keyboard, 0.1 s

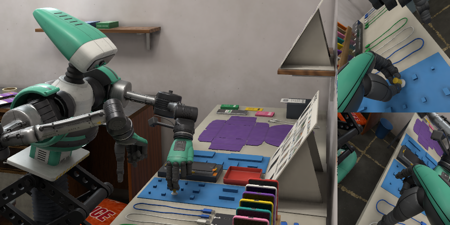R -126 506 1291, 1 100 0, 29 -1 96, 70, tips 15 -12 123, 15 103 125, 6 43 74, -10 40 66, -21 39 60. L 10 577 1346, 0 100 0, 21 0 98, 5, tips 16 -37 124, 24 -59 125, 7 -55 125, -10 -43 57, -22 -42 52. Base. Camera 614, 0 25 97, 100 2 0

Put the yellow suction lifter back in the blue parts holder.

L> f2 x5
